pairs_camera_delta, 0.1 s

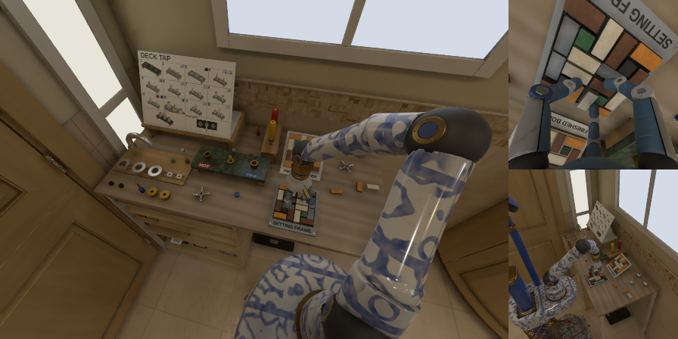R 155 104 813, 3 61 80, -97 -16 16, 46, tips 0 -28 147, 23 14 146, -32 21 149. Base. Camera 752, 0 -60 -80

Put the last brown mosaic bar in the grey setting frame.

position x=+37 y=-7 z=+1 rotation rx=-0.2 ry=+0.1 rz=+0.1 grip=+1 thumb thumb_x=+0 thumb_y=+0 thumb_z=+0 index index_x=+0 index_y=+0 index_z=+0 middle middle_x=+0 middle_y=-1 middle_z=+0 | base forward=+0 left=+0 turn_left=+0.0
